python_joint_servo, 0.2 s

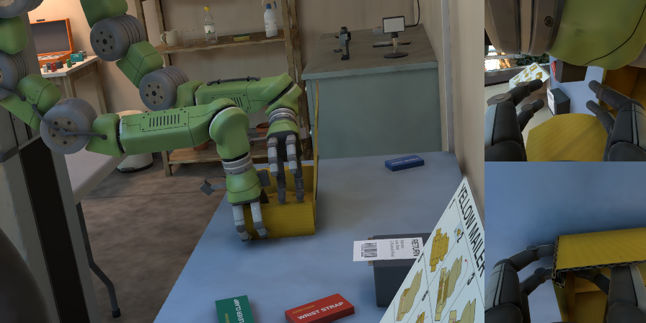R joints -10 -23 54 59 32 -99 -52, 470 -123 10, 14 6 -99, -4 100 5, 21, tips 19 -19 131, 18 17 131, -18 20 130, -18 -15 130. L joints -17 13 17 65 79 -85 -52, 546 -147 127, 11 -84 -53, -1 53 -85, 70, tips 18 43 145, 18 -43 145, -18 -43 145, -18 44 145. Torso joints 765. Base. Camera 766 -1410 594, -22 93 -30, 97 19 -13
right.servo_j([-0.168, -0.395, 0.946, 1.032, 0.565, -1.729, -0.914])
right.gripper.move(0.021)
right.move_thumb(0.019, -0.019, 0.131)
right.move_index(0.018, 0.017, 0.131)
right.move_middle(-0.018, 0.020, 0.130)
right.move_ring(-0.018, -0.015, 0.130)
left.servo_j([-0.296, 0.219, 0.288, 1.126, 1.380, -1.479, -0.911])
left.gripper.move(0.070)
left.move_thumb(0.018, 0.043, 0.145)
left.move_index(0.018, -0.043, 0.145)
left.move_middle(-0.018, -0.043, 0.145)
left.move_ring(-0.018, 0.044, 0.145)
torso.move(0.765)
base.move(0.000, 0.000, 0.000)

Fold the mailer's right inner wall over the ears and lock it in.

right.servo_j([-0.160, -0.382, 0.939, 1.026, 0.573, -1.731, -0.957])
right.gripper.move(0.017)
right.move_thumb(0.019, -0.018, 0.130)
right.move_index(0.018, 0.013, 0.129)
right.move_middle(-0.018, 0.018, 0.130)
right.move_ring(-0.018, -0.012, 0.130)
left.servo_j([-0.295, 0.225, 0.278, 1.114, 1.381, -1.466, -0.931])
left.move_thumb(0.018, 0.044, 0.145)
